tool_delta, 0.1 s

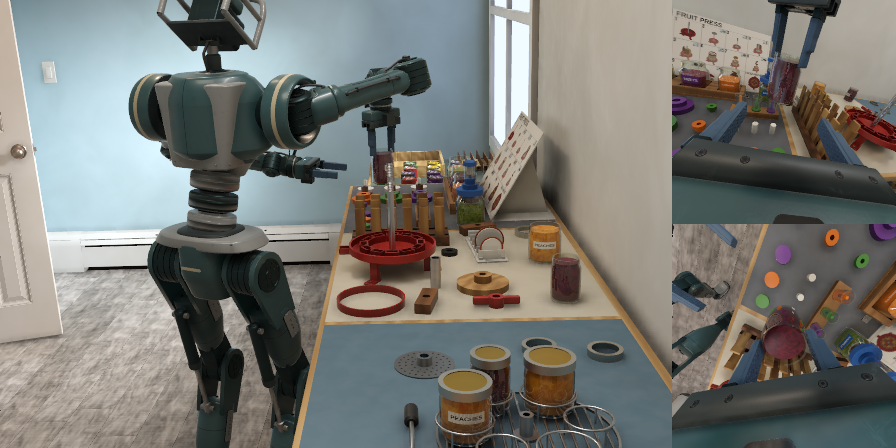R 112 466 2340, 0 100 0, 79 0 61, 59. L -21 528 2369, 96 9 -26, -26 -1 -96, 98. Base. Camera 699, -1 28 96, 100 5 0

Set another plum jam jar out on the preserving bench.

R528484505500500500490 L504491537500499501500 B500500500
